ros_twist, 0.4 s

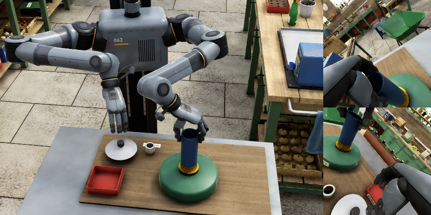R 500 -86 189, 1 0 -100, 99 13 1, 52, tips 17 13 123, 27 81 125, 6 81 124, -16 81 121. L 649 140 223, 0 0 -100, -8 -100 0, 51, tips 17 -14 123, 27 -81 125, 6 -81 124, -15 -75 121. Base. Camera 1660 -71 1143, -79 9 -61, 12 99 -1

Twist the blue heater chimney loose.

right_twist: {linear: {x: 0.000, y: 0.000, z: 0.000}, angular: {x: 0.00, y: 0.00, z: 0.00}}
right_gripper: {position: 0.052}
right_thumb: {thumb_x: 0.000, thumb_y: 0.000, thumb_z: 0.000}
right_index: {index_x: 0.000, index_y: 0.000, index_z: 0.000}
right_middle: {middle_x: 0.000, middle_y: 0.000, middle_z: 0.000}
right_ring: {ring_x: 0.000, ring_y: 0.000, ring_z: 0.000}
left_twist: {linear: {x: 0.000, y: 0.000, z: 0.000}, angular: {x: 0.00, y: 0.00, z: 0.00}}
left_gripper: {position: 0.036}
left_thumb: {thumb_x: 0.003, thumb_y: 0.001, thumb_z: -0.001}
left_index: {index_x: 0.000, index_y: 0.000, index_z: 0.000}
left_middle: {middle_x: 0.000, middle_y: 0.000, middle_z: 0.000}
left_ring: {ring_x: 0.000, ring_y: 0.000, ring_z: 0.000}
cmd_vel: {linear: {x: 0.000, y: 0.000}, angular: {z: 0.000}}
